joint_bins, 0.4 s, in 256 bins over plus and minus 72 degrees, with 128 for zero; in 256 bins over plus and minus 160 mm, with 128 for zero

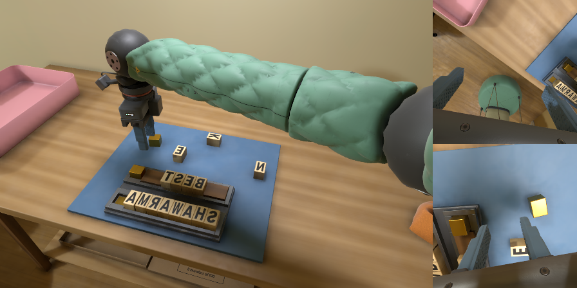R joints 47 33 -64 88 -125 87 -28, 798 -169 878, -1 0 -100, 96 -27 -1, 43. L joints 72 39 -78 105 -104 94 -115, 754 115 1126, 0 0 -100, 0 -100 0, 110. Torso joints 896. Camera 271 -253 1305, 74 -12 -66, -15 -99 1

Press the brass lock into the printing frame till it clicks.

133 124 127 114 130 125 116 99 128 128 128 128 128 128 128 255 128
